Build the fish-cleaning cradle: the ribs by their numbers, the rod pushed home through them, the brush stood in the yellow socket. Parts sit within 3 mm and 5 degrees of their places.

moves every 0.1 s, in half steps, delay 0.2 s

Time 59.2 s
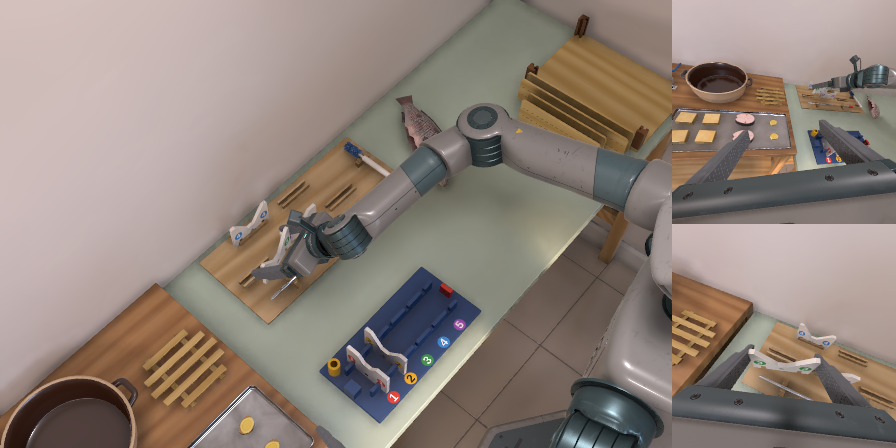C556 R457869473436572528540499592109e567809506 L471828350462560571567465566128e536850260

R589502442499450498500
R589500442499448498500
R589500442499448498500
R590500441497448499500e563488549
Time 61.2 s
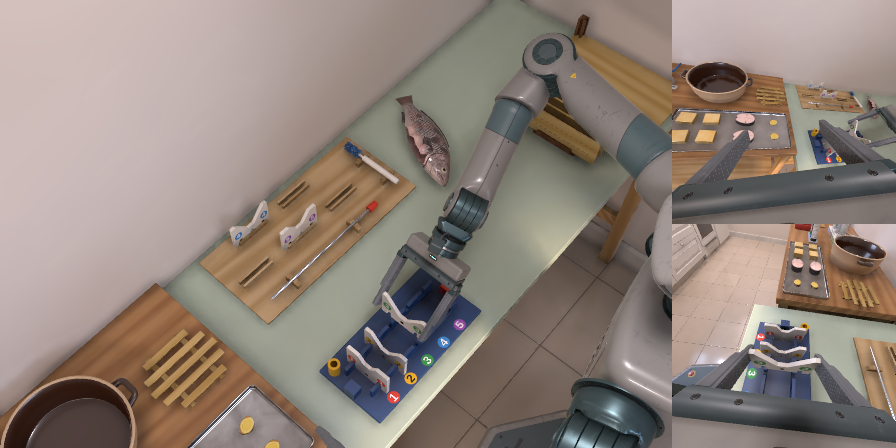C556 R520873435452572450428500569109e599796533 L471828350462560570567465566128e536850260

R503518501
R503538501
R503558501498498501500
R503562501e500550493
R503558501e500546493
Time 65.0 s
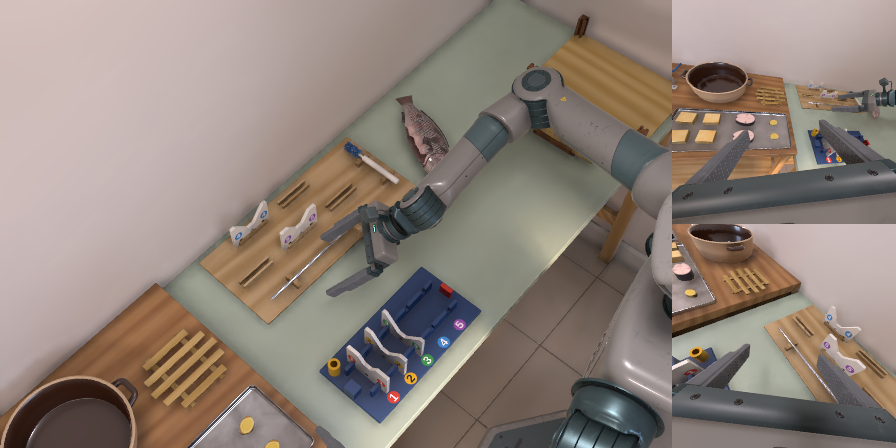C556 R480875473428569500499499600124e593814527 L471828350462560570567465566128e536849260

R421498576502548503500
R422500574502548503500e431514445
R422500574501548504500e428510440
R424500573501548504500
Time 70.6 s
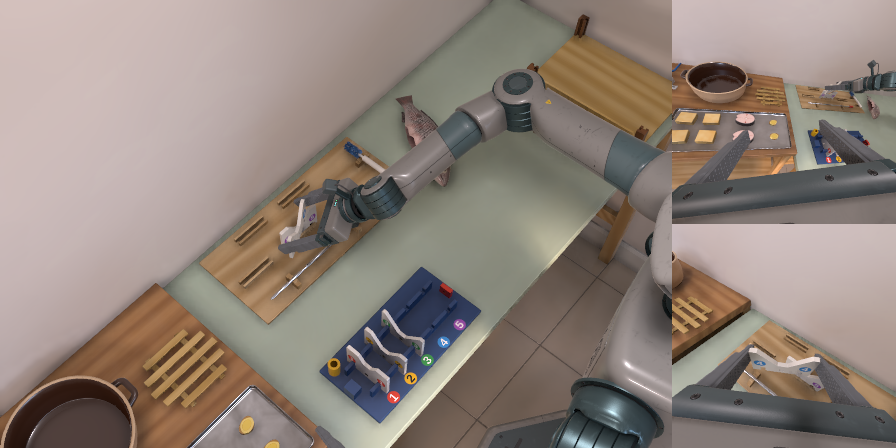C556 R469868488427566516519499598109e588808524 L471828350462560571567465566128e536850260

R605500419498448501500e575482543
R606500421497448499500e568480536
R606500421499448498500e563476532
R606500421499448498500e558472528
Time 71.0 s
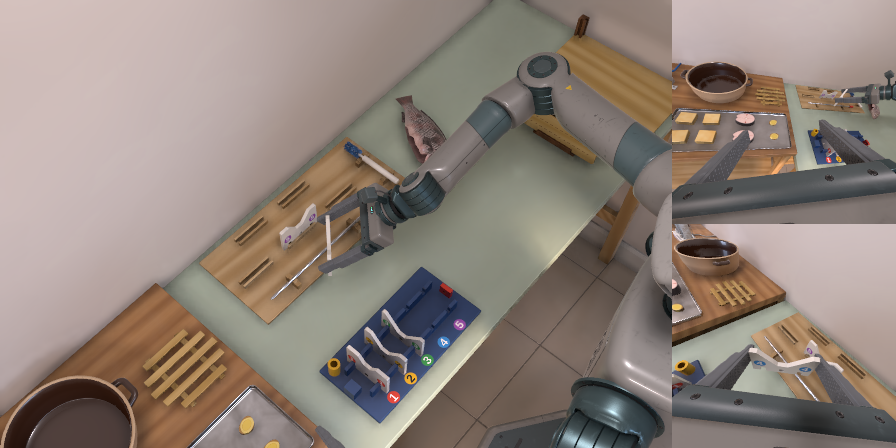C556 R485868475425566494491499600109e600805532 L471828350462560571567465566128e536850261

R609500421499450498500e553468525
R609500421498450501500e545460520
R609500421498448501500e538452517
R609500421499448498500
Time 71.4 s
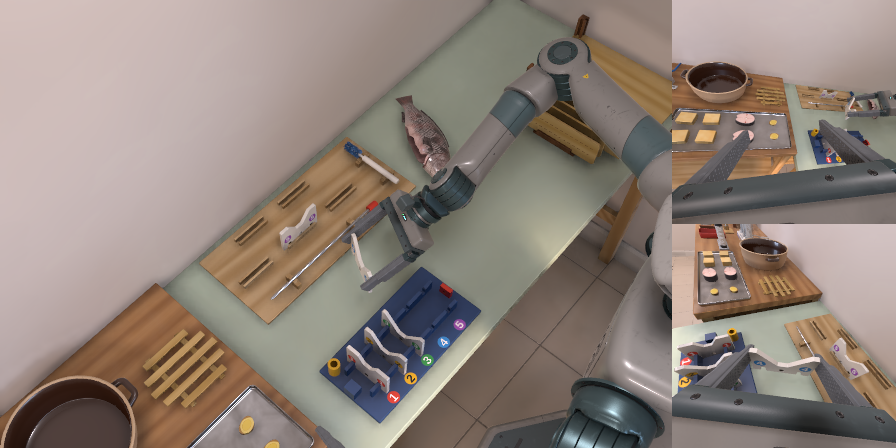C556 R503868463430566473463499593109e610800537 L471828350462560571567465566128e536850260

R610500423499448498500
R608502424499450498500e509442506
R594512436499458498500e500452500
R568524454500468500500
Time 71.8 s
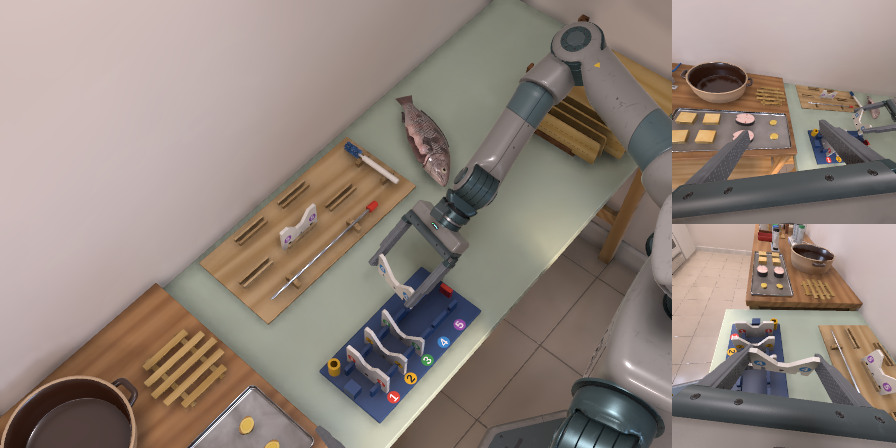C556 R521868450441566454438499578109e615793539 L471828350462560571567465566128e536850260

R541530472
R521522488500490500500
hold
hold
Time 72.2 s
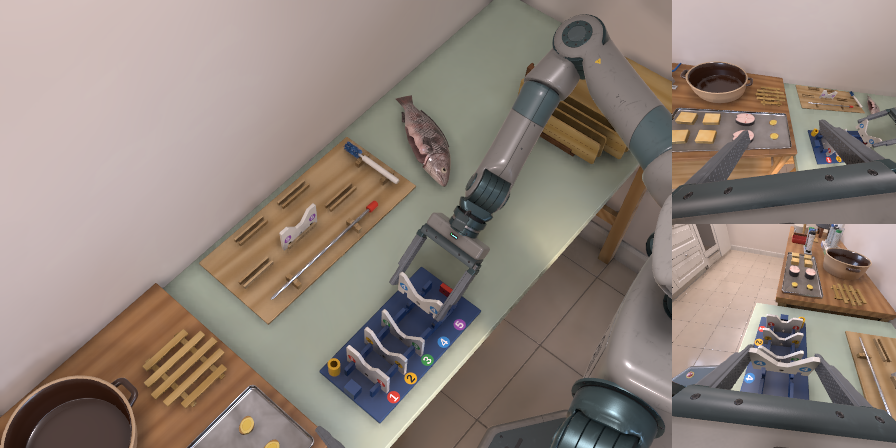C556 R529872445448566446428499569109e614791539 L471828350462560570567465566128e536850260

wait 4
R500500500
hold
hold
hold
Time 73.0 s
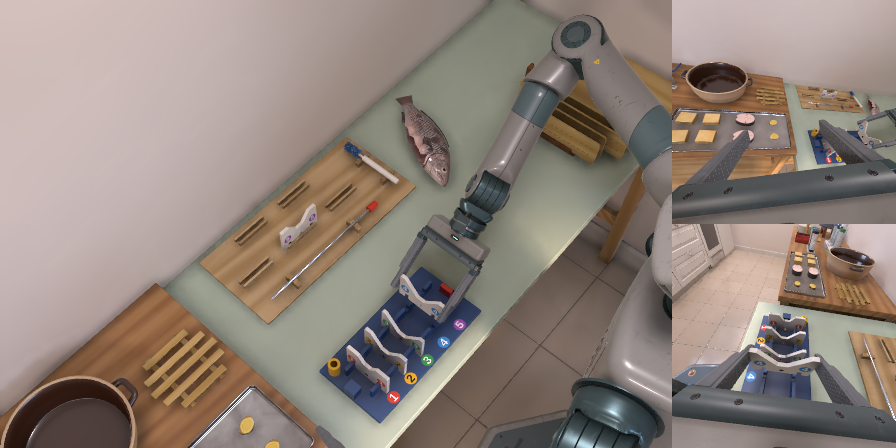C556 R529873445448566446427499569109e614791539 L471828350462560570567465566128e536850260

R503518501
R503538501
R502558499
R500564500
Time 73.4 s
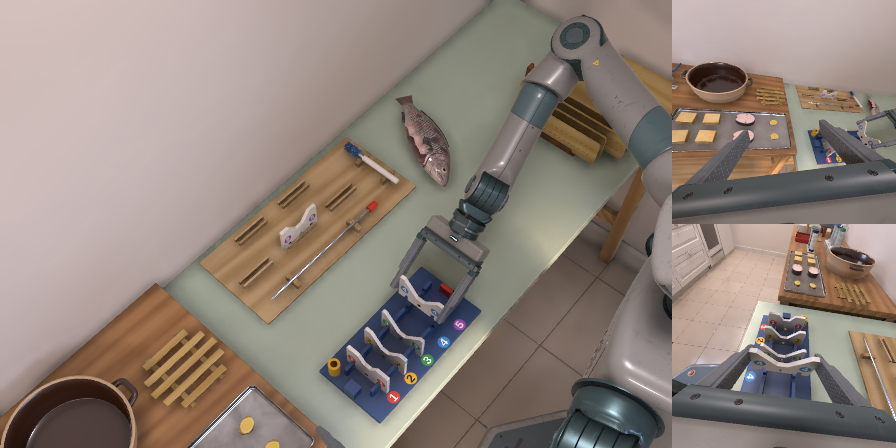C556 R529875444448566446427499569109e614793539 L471828350462560570567465566128e536850260

R503560501e497548495
R503548501
R503538501
R503536501
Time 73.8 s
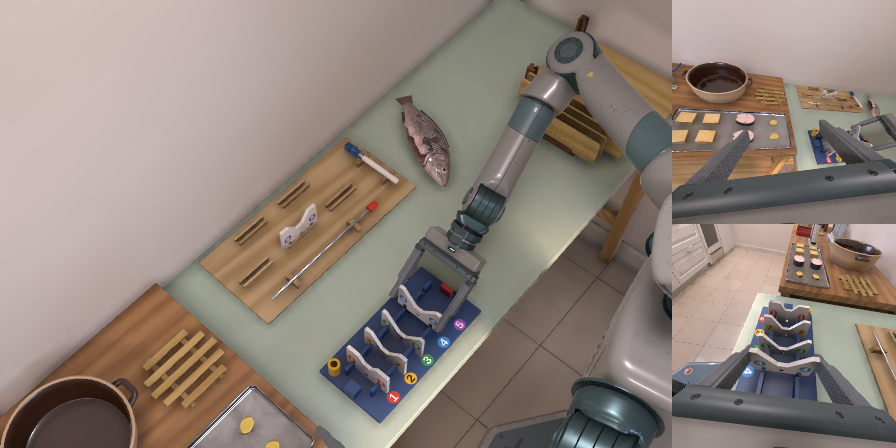C556 R529885444448566446427499568109e613802538 L471828350462560570567465566128e536849260

R503530501
R503526501
hold
hold
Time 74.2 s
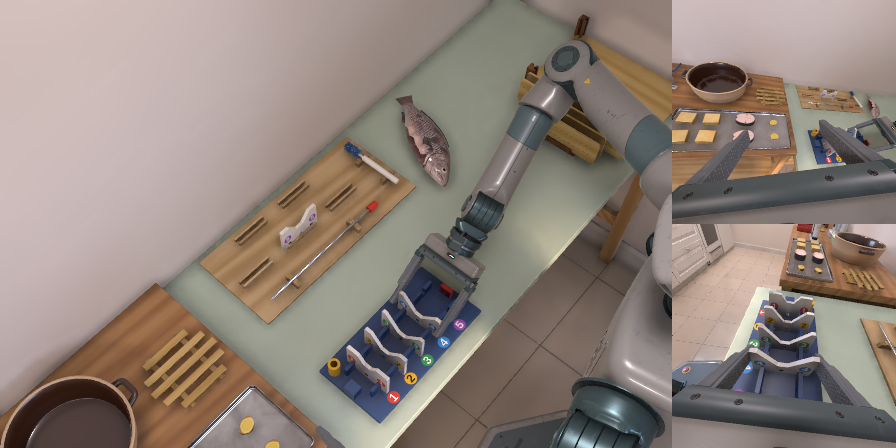C556 R529891444448566446427499568109e614806538 L471828350462560570567465566128e536849261

hold
hold
R503502501500500500515
hold
hold
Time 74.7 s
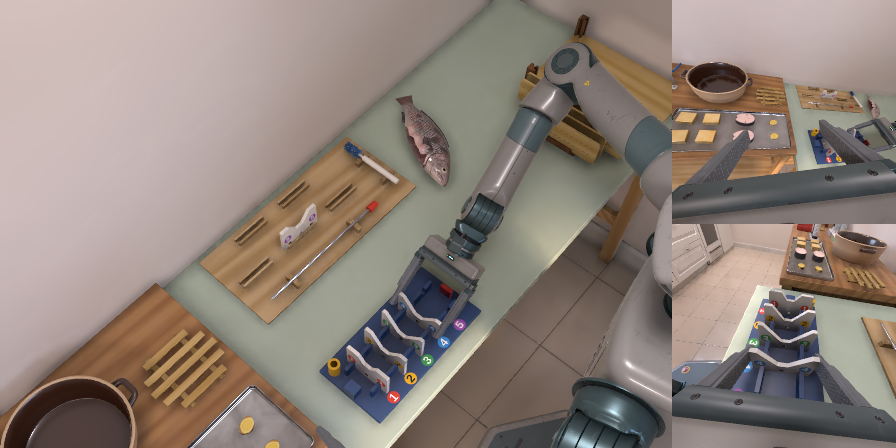C556 R529892444448566446427499569120e614807538 L471828350462560570567465566128e536849261

hold
R503494501
R507478503
R511454509
R514422517500502500500e515424514
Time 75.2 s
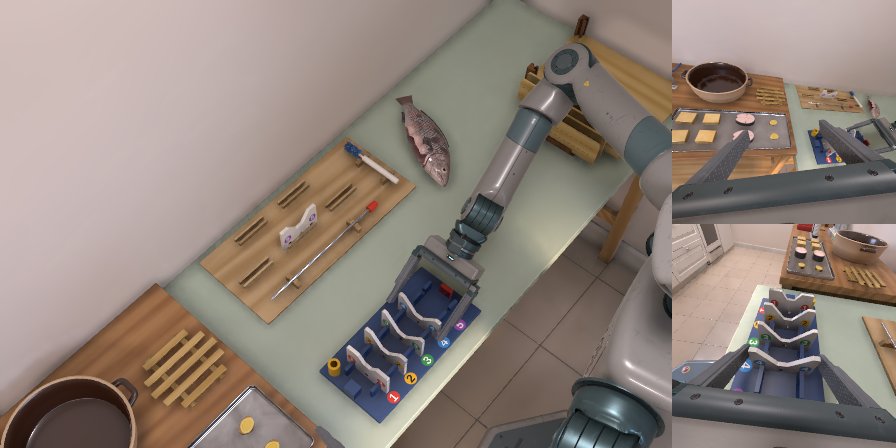C556 R529892444448566446427499569124e614806538 L471828350462560570567465566128e536849261

R512400525500506500500
R494412538500518500500
R469440550499532498500
R449472556499542498500e521534503
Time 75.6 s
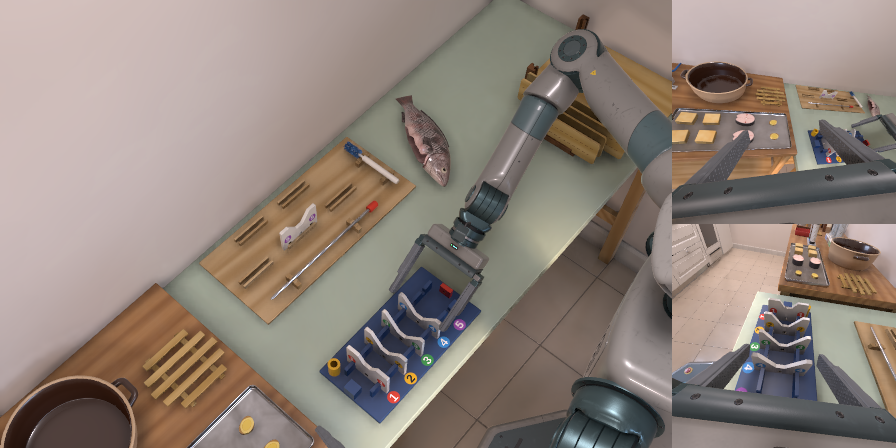C556 R531879448447566447429499570124e618795540 L471828350462560571567465566128e536850261

R437490560501546497500
R432498560501548497500
R432500560501548497500
R435500561499550498500e479548487
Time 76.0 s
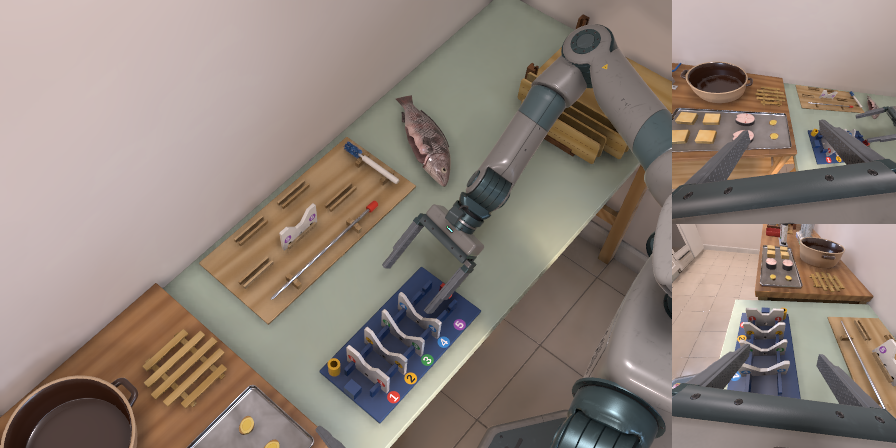C556 R522874456438567460446500584124e620801540 L471828350462560570567465566128e536850260

R435500561499550498500
R435500561500550500500
R437502560501548497500
R438500562501548497500e451530478
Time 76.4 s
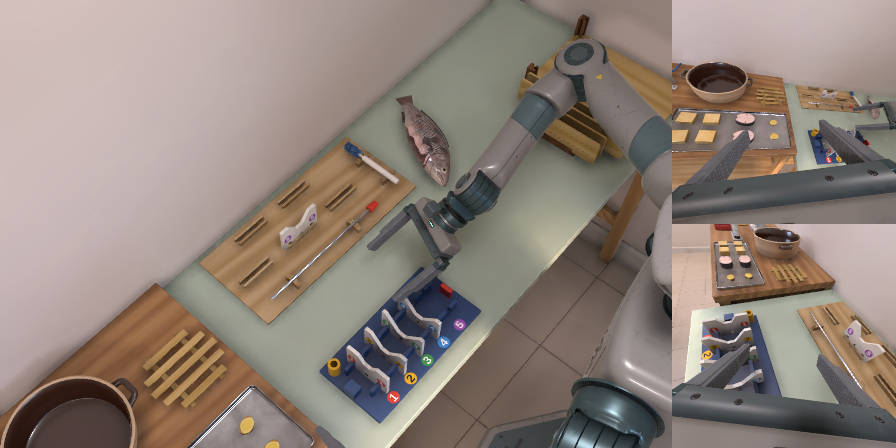C556 R510875466430568478472502596124e616809538 L471828350461560570567465566128e536849260

R438500562501548497500e444522475
R439500560502550499500e440522473
R439500560502550499500e437518471
R441500559502548499500e434516467
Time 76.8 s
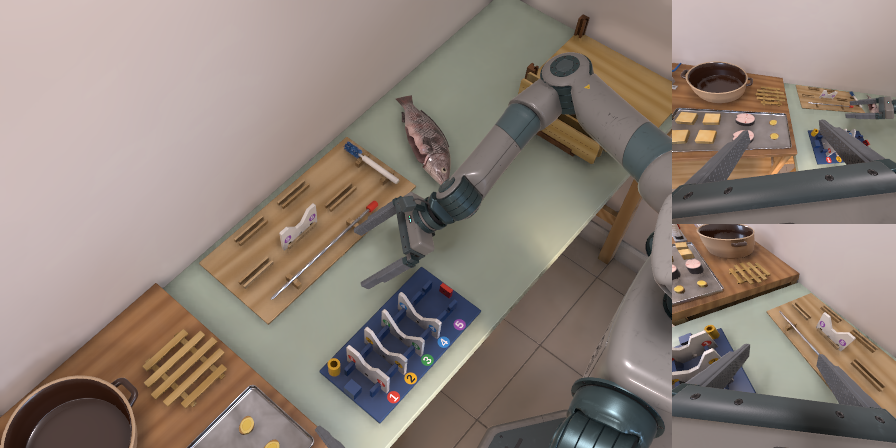C556 R499875476428570498499502600124e608813534 L471828350462560570567465566128e536849260

R441500559501548497500e433512466
R442500561501548497500e430512461
R442500561501550497500e430512458
R444500560501550497500e428510455
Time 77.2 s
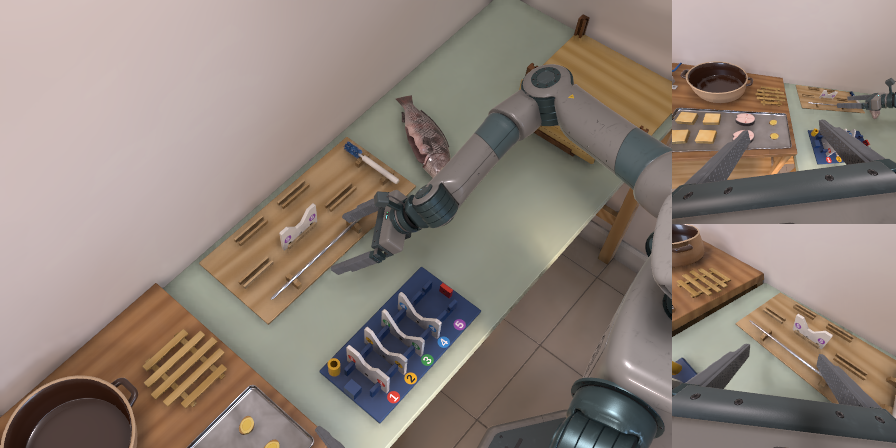C556 R489876486432571518527501596124e597815528 L471828350461560570567465566128e536850260

R446500559501548497500e429508452
R446500556502548499500e429506449
R449500554502546499500e430504446
R460500544502538499500
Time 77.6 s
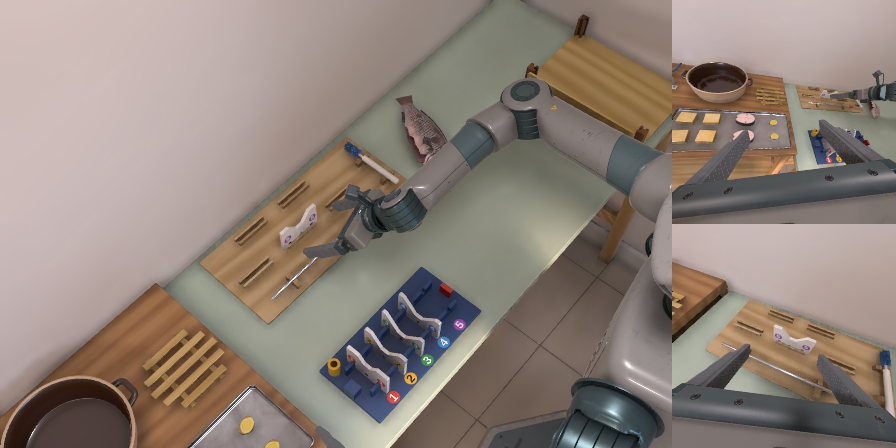C556 R478876496441572536552501585124e585817520 L471828350461560570567465566128e536850260

R472498534502528499500
R485498520500516500500
hold
hold
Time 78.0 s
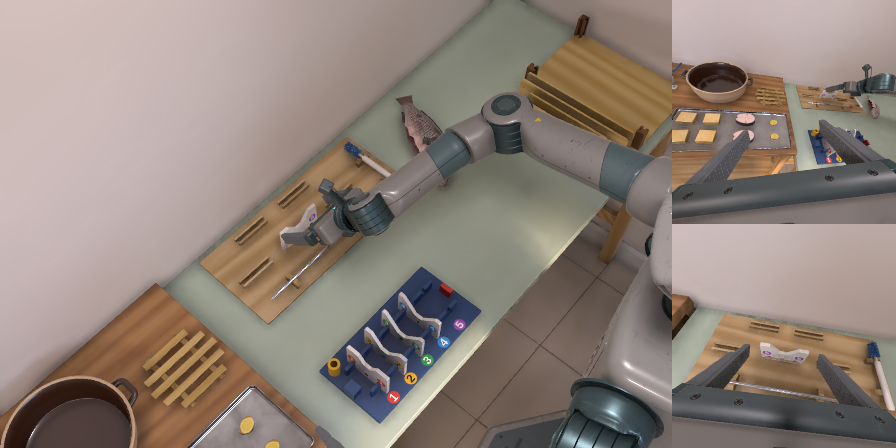C556 R471877502450573548569500572124e577817514 L471828350462560570567465566128e536850260

hold
hold
R495516506
R488538515
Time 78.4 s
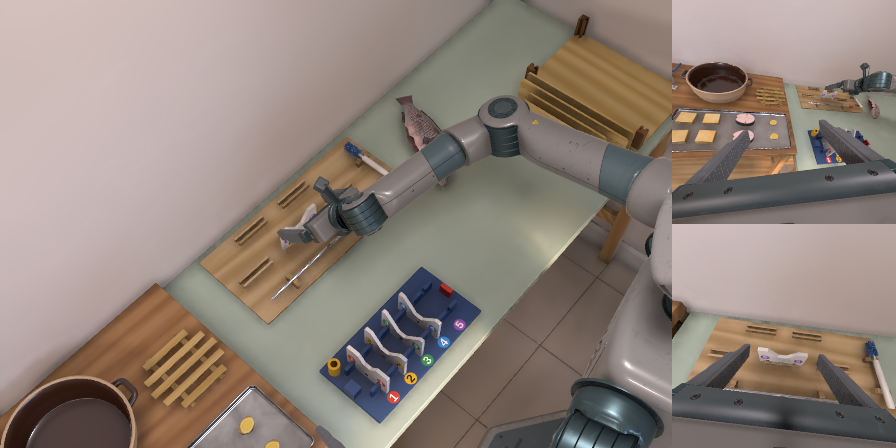C556 R471877503451573548570500571124e577817513 L471828350461560570567465566128e536850260

R480560523
R476572528
R476568528
R481558522
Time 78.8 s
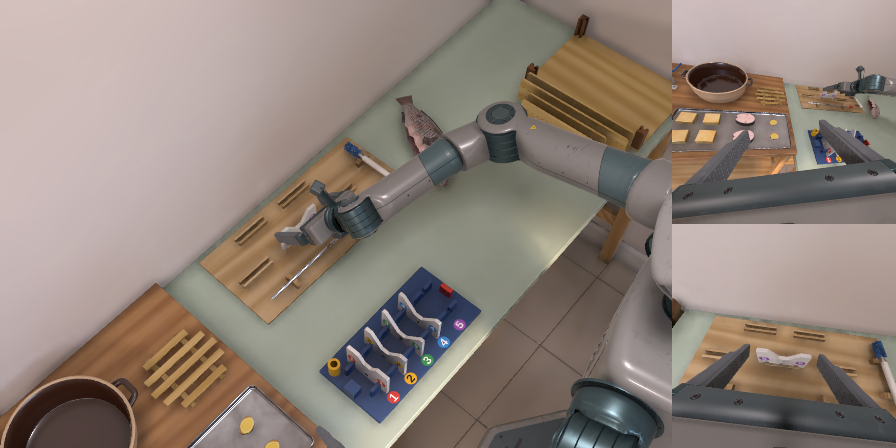C556 R467885506451573548570500571124e576821511 L471828350462560570567465566128e536850260

R488536515
hold
hold
hold
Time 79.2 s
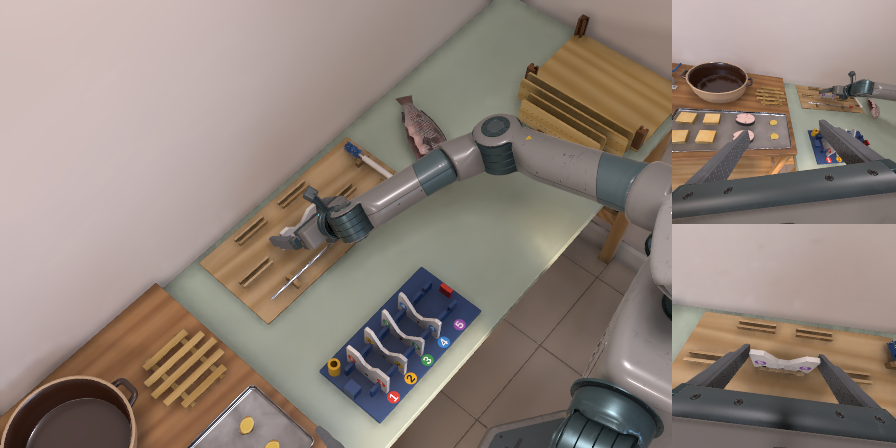C556 R464893509451573548570500571124e575825508 L471828350462560570567465566128e536850260

hold
R503498501500500500460
R503498501500500500460
R503498501500500500460
R503498501500500500490
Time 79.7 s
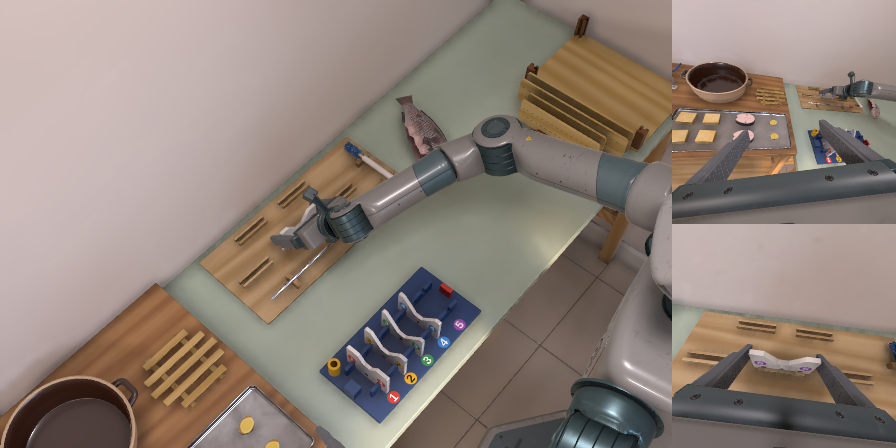C556 R464893509451573548570500571109e575825508 L471828350462560570567465566128e536850260

R503486501500500500490
R503464501500500500490
R503430501e495460513
R504398499e497442521
R516382492500492500500
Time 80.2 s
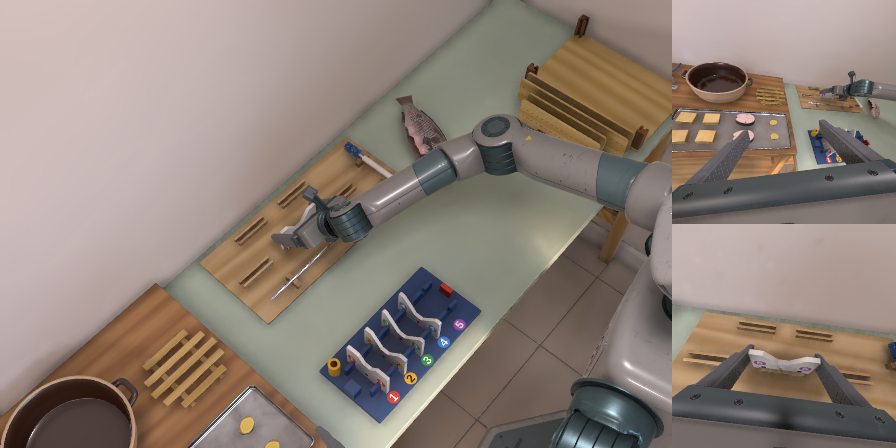C556 R464890509451573548570500571109e575823509 L471828350462560570567465566128e536850260

R535392476500480500500
R553420461500468500500
R566454451500458500500
R574480445500452500500
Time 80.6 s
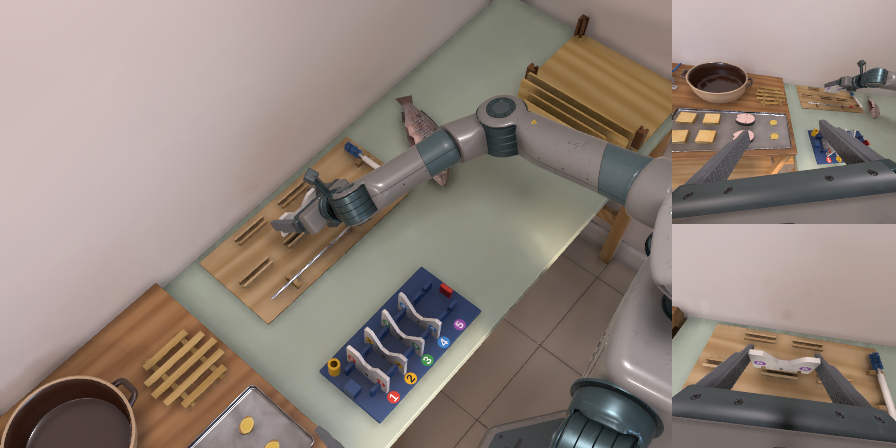C556 R467873507448572545565500576109e579813517 L471828350462560571567465566128e536850261

R578492440500450500500e579490555
R578498437500450500500e582490553
R578498437499450498500e578488546
R580500436499450498500e577490542
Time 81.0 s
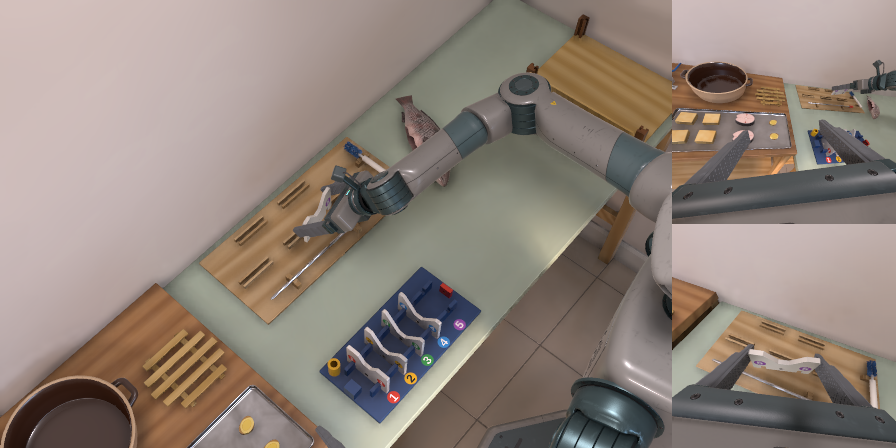C556 R479869498438572531544499590109e592811527 L471828350462560571567465566128e536850261

R581500438497450499500e581488541
R583500437498448501500e578486536
R583500437498448501500e576482533
R583500437500448500500
